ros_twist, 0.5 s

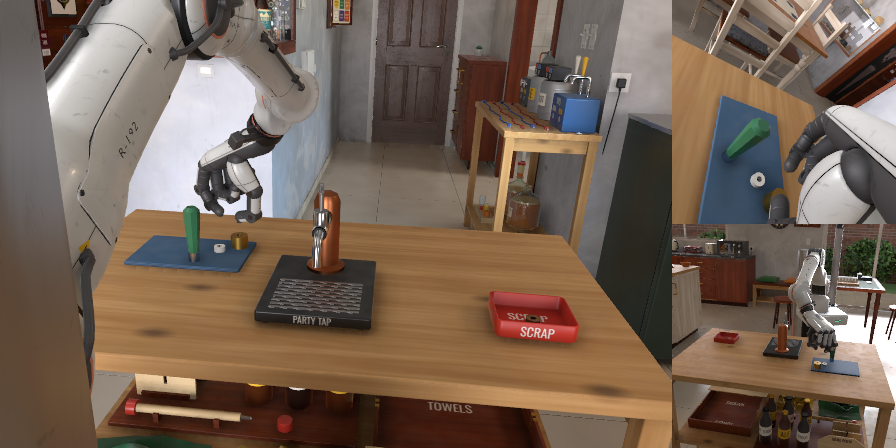R 765 -248 76, 9 -6 -99, 78 62 3, 18, tips 24 39 154, 24 95 157, 9 62 106, -14 57 94, -30 55 85. Camera -264 -118 443, 89 -30 -34, -31 -95 3

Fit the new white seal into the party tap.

twist: {linear: {x: 0.028, y: 0.031, z: -0.083}, angular: {x: 0.15, y: 0.13, z: -0.01}}
gripper: {position: 0.018}
thumb: {thumb_x: 0.000, thumb_y: 0.000, thumb_z: 0.000}
index: {index_x: 0.000, index_y: 0.000, index_z: 0.000}
middle: {middle_x: 0.000, middle_y: 0.000, middle_z: 0.000}
ring: {ring_x: 0.000, ring_y: 0.000, ring_z: 0.000}
little: {little_x: 0.000, little_y: 0.000, little_z: 0.000}
